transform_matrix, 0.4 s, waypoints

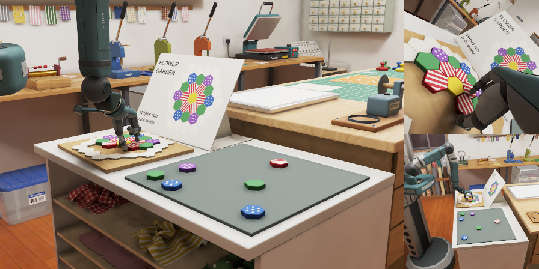R 430 322 36, 18 7 -98, 70 69 18, 33, tips 15 13 125, 15 80 126, 6 44 73. Base. Camera 137 -961 399, 36 90 -25, 92 -38 -1
matrix: -0.691 0.700 0.182 0.430 0.719 0.692 0.067 0.322 -0.079 0.177 -0.981 0.036; gripper: 0.033; thumb: 0.015 0.013 0.125; index: 0.015 0.080 0.126; middle: 0.006 0.044 0.073
base: 0.000 0.000 0.000

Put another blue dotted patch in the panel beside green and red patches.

matrix: -0.696 0.694 0.184 0.431 0.713 0.698 0.068 0.314 -0.082 0.179 -0.981 0.059; gripper: 0.034; middle: 0.006 0.044 0.074
base: 0.000 0.000 -0.001
